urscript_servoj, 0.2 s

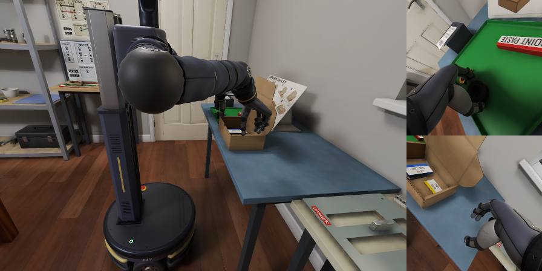R joints 83 86 -88 138 64 -57 40, 411 -270 915, 0 0 -100, 94 34 0, 46, tips 15 16 124, 23 78 125, 7 78 125, -10 40 66, -21 39 60. L joints 50 52 -75 116 33 -110 130, 448 307 762, 0 1 -100, -31 -95 -1, 49, tips 15 -14 124, 24 -78 125, 6 -77 125, -10 -40 61, -21 -40 55. Torso joints 632. Base. Camera 148 -846 1182, 14 89 -44, 99 -13 6
servoj([1.4420, 1.4997, -1.5308, 2.4075, 1.1114, -0.9865, 0.6895]) # right
rq_move(132) # right
set_thumb([0.015, 0.016, 0.124]) # right
set_index([0.023, 0.078, 0.125]) # right
set_middle([0.007, 0.078, 0.125]) # right
set_ring([-0.010, 0.040, 0.066]) # right
set_little([-0.021, 0.039, 0.060]) # right
servoj([0.8748, 0.9113, -1.3176, 2.0160, 0.5791, -1.9151, 2.2703]) # left
rq_move(125) # left
set_thumb([0.015, -0.014, 0.124]) # left
set_index([0.024, -0.078, 0.125]) # left
set_middle([0.006, -0.077, 0.125]) # left
set_ring([-0.010, -0.040, 0.061]) # left
set_little([-0.021, -0.040, 0.055]) # left
set_torso([0.632])
set_base([0.000, 0.000, 0.0000])

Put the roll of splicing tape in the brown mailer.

servoj([0.8837, 0.9155, -1.3082, 2.0290, 0.5902, -1.9303, 2.2657]) # left
rq_move(164) # left
set_thumb([0.016, -0.031, 0.122]) # left
set_index([0.023, -0.069, 0.124]) # left
set_middle([0.006, -0.068, 0.123]) # left
set_ring([-0.010, -0.041, 0.058]) # left
set_little([-0.021, -0.040, 0.054]) # left
set_base([0.000, 0.000, -0.0004])
